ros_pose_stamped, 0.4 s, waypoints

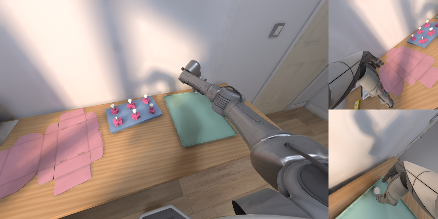R 824 -465 51, 0 0 -100, 35 -94 0, 25, tips 14 22 134, 16 80 136, 7 47 80, -11 43 71. L 380 500 325, 0 0 -100, -100 0 0, 104, tips 9 10 133, 25 -112 135, 7 -113 135, -11 -113 131. Base. Head -15 44. Camera 134 -20 595, 69 -18 -70, -26 -97 0
right_pose: {position: {x: 0.8237, y: -0.4650, z: 0.0511}, orientation: {x: 0.984, y: 0.177, z: -0.001, w: 0.002}}
right_gripper: {position: 0.0251}
right_thumb: {thumb_x: 0.0140, thumb_y: 0.0224, thumb_z: 0.1340}
right_index: {index_x: 0.0159, index_y: 0.0804, index_z: 0.1360}
right_middle: {middle_x: 0.0070, middle_y: 0.0471, middle_z: 0.0801}
right_ring: {ring_x: -0.0111, ring_y: 0.0434, ring_z: 0.0711}
left_pose: {position: {x: 0.3801, y: 0.5002, z: 0.3250}, orientation: {x: 0.707, y: -0.707, z: 0.000, w: 0.001}}
left_gripper: {position: 0.1037}
left_thumb: {thumb_x: 0.0088, thumb_y: 0.0099, thumb_z: 0.1331}
left_index: {index_x: 0.0249, index_y: -0.1124, index_z: 0.1349}
left_middle: {middle_x: 0.0065, middle_y: -0.1126, middle_z: 0.1353}
left_ring: {ring_x: -0.0114, ring_y: -0.1133, ring_z: 0.1313}
base: {forward: 0.0000, left: 0.0000, turn_left: 0.000}
head: {pan: -0.259, tilt: 0.774}

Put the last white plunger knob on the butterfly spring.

right_pose: {position: {x: 0.8234, y: -0.4630, z: 0.0497}, orientation: {x: 0.984, y: 0.178, z: -0.001, w: 0.002}}
right_gripper: {position: 0.0255}
right_thumb: {thumb_x: 0.0138, thumb_y: 0.0225, thumb_z: 0.1340}
right_index: {index_x: 0.0161, index_y: 0.0808, index_z: 0.1356}
right_middle: {middle_x: 0.0070, middle_y: 0.0465, middle_z: 0.0797}
right_ring: {ring_x: -0.0112, ring_y: 0.0433, ring_z: 0.0711}
left_pose: {position: {x: 0.3803, y: 0.5006, z: 0.3248}, orientation: {x: 0.707, y: -0.707, z: 0.000, w: 0.001}}
base: {forward: -0.0001, left: 0.0001, turn_left: 0.000}
